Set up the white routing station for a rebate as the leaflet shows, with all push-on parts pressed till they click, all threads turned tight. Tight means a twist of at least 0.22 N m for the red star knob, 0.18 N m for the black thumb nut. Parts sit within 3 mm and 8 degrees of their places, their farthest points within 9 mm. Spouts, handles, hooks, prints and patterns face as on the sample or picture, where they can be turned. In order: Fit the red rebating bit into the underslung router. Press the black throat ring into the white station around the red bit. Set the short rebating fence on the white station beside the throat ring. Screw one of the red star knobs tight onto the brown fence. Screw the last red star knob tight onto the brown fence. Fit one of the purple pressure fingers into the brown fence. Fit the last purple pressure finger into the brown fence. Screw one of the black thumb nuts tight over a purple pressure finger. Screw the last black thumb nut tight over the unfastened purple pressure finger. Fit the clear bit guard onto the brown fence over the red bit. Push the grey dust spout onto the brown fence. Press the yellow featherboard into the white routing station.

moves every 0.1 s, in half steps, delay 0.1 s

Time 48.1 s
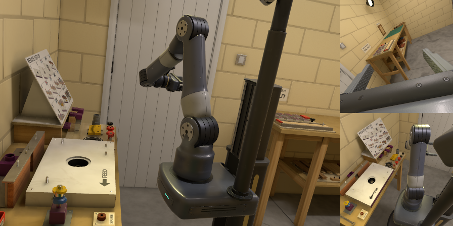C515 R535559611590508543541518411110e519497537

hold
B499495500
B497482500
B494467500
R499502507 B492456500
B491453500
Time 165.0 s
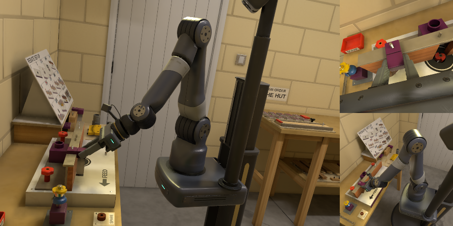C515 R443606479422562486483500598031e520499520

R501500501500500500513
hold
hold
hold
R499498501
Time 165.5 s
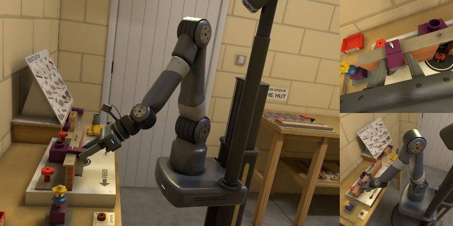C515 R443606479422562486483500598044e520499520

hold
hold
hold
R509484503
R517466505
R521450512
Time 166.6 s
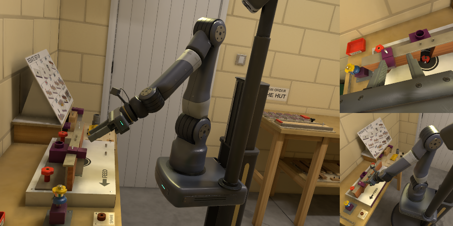C515 R447593489423562486483501598044e537496537

R472510609
R471512611501502496500
R471512611
R471510611503502497500
R471510611
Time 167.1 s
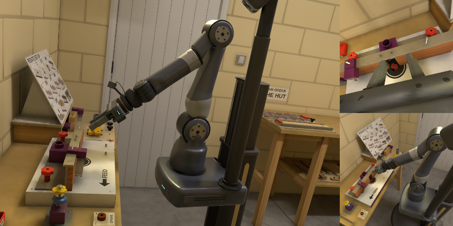C515 R440595518426565486483502598044e542497537

R471510611501502499500
R470510612
R472510612
R472510612501502501500
R472510609
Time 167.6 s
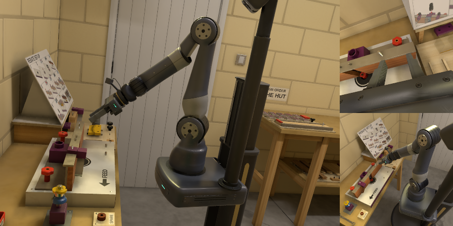C515 R433598548426566486483502599044e530496538

R471510608500502503500
R471510611500502503500
R472510609501502504500
R472510607501500504500
R472508607499500504500
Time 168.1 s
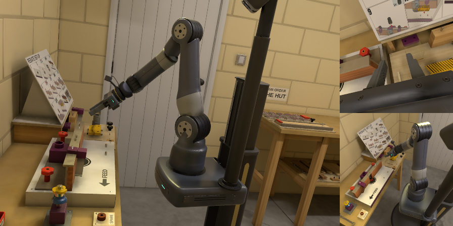C515 R426601577425564486484502599044e515500551

R472508607499502504500
R474508608501502504500
R472508607501500504500
R472508607500500506500
R472508604
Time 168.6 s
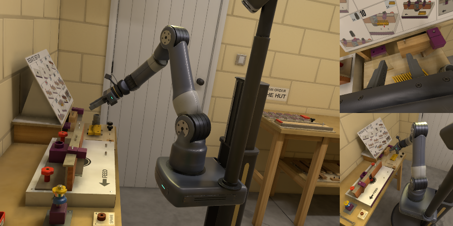C515 R418603607422561486484502599044e504509570

R475510595501500504500
R475512581500500506500
R473518557
R470524535500502503500
R472524512
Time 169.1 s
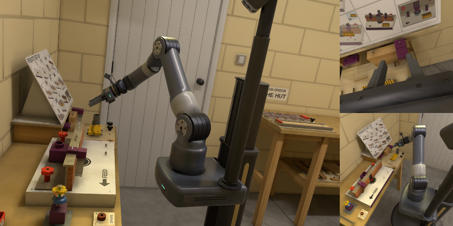C515 R411607630420558485483501599044e498521586

R480518500
R491508497
R500502497
hold
hold
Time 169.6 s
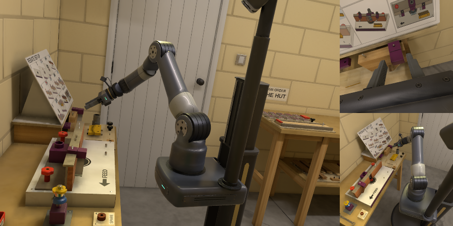C515 R406611632419557486484501599044e494525588

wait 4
R503498497
hold
hold
hold
R491506497500498500500
R484516496
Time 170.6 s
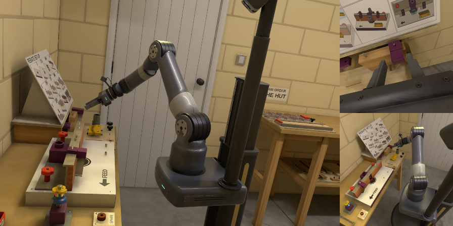C515 R407611632419557486484501599044e495524588

R480522495
R479522496
R480520495
R484518496
R490512496
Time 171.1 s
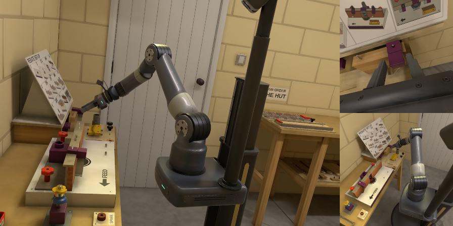C515 R402617631420558485483501599044e490529590

R494508497
R497502497
hold
R501498499500500500460
R501498499500500500460
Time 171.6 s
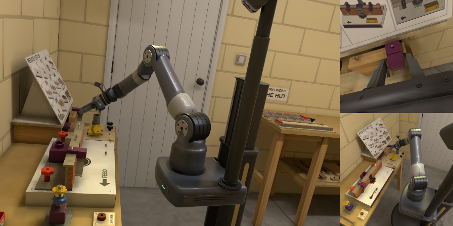C515 R400619631420558485483501599044e489530590

R501498499500500500462
hold
hold
hold
R501480499
R503462497
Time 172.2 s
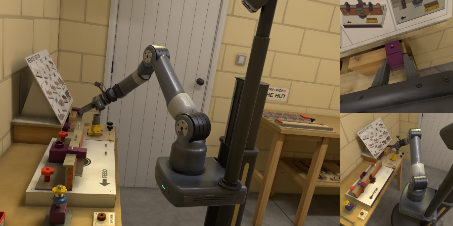C515 R400619631420558485483501599031e489530590

R517452491
R535452481
R559454471
R580460460
R590462450501500499500
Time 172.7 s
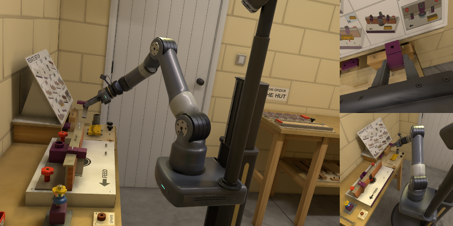C515 R409607626420558486483501599031e496521584

R585466440
R578470425
R565476412500500497500
R548482401
R533488393
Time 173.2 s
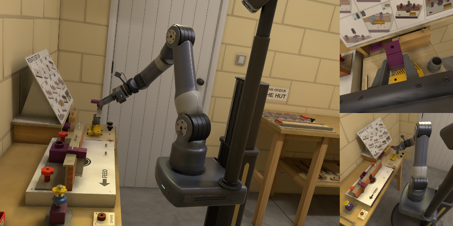C515 R429599607420559487484500599031e511506568

R525492391
R522494391
R519494388501500499500
R519492388
R519492391
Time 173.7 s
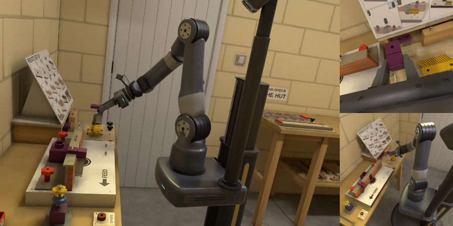C515 R435597577421560488484500599031e522498549

R519494391499498499500
R518494389
R515494392499498499500
R500500405499498499500
R483506417497498497500
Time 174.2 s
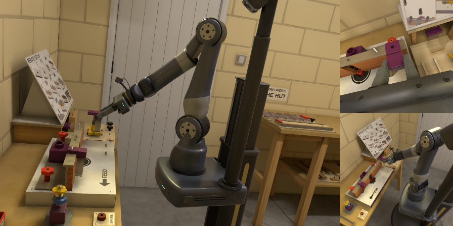C515 R440595548422561487484500599031e537496535

R473512438499498496500
R471512455
R475510471
R484506485
R493502496
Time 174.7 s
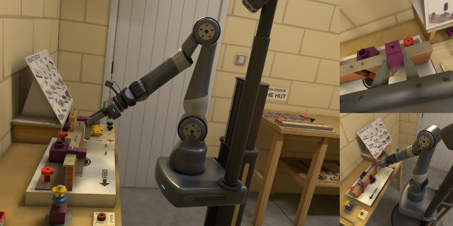C515 R433599534423563486483501599031e531496536

hold
hold
R500500500
hold
R500504500
R500508500
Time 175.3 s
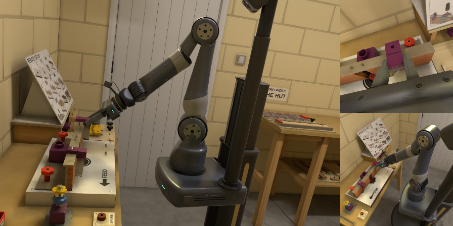C515 R433599534423563486483501599031e531496536

R501512501
R501516501
R501516501
R501516501
R501516501
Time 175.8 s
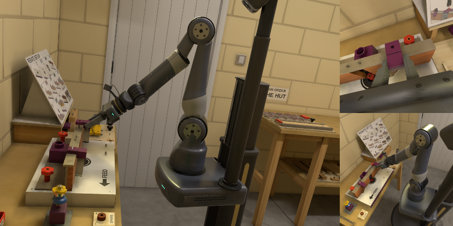C515 R433602534423563486483501598031e527497537

R500516500
R500514500
R500512500
R500508500
hold
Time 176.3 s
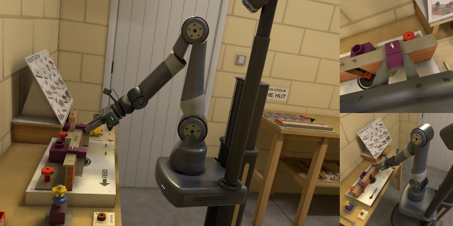C515 R433606534423563486483501598031e522497537

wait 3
R500500500
hold
hold
R499500501500500500513
hold
hold
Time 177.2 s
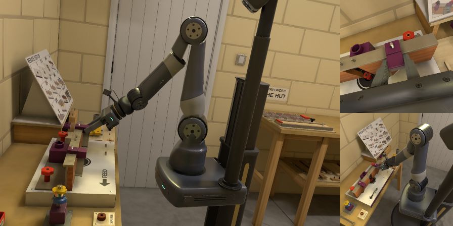C515 R433607534423563486483501598037e521497537

hold
hold
hold
R507488501
R514476503
R518470504501496499500
